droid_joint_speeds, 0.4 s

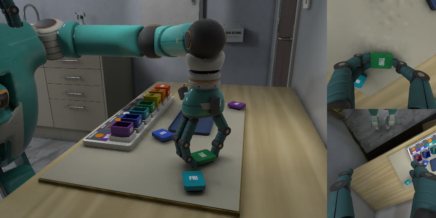R joints 153 54 -77 99 131 -101 -6, 370 -36 307, 0 0 -100, 0 100 0, 126, tips 0 -75 146, 12 74 147, -12 74 147. L joints 100 58 -60 69 -94 96 102, 630 264 28, 0 -1 -100, 35 94 -1, 43, tips 0 31 145, 12 -30 146, -12 -30 147. Torso joints 385. Base. Camera 923 -162 310, -65 69 -33, 73 68 -3

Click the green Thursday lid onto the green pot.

[0.00, 0.00, 0.00, 0.00, 0.00, 0.00, 0.00, 0.00, 0.000, 0.000, 0.000, 0.000, 0.000, 0.000, 0.000, 0.000, 0.000, 0.11, 0.14, 0.07, 0.16, 0.10, 0.19, -0.01, 0.78, 0.000, 0.000, 0.000, 0.000, 0.000, 0.000, 0.000, 0.004, -0.004, 0.000, 0.000, 0.000, 0.000]
